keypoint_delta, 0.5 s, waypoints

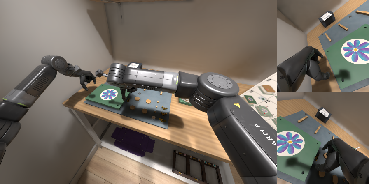R -66 365 406, -6 100 4, 33 -2 94, 39, tips 15 9 125, 15 84 126, 6 43 74, -10 40 66, -21 39 59. L -316 366 495, 7 100 -1, -34 1 -94, 39, tips 15 -10 124, 15 -84 125, 6 -44 75, -10 -40 66, -21 -39 60. Base. Head 0 30. Camera 436, 0 65 76, 100 0 0

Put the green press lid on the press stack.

R500541501498500495501499504t500499500i500500500m500500500r500500499l500500500 L502540501501500503498500495t500500500i500501500m500500500r500500500l500500499 B500500500
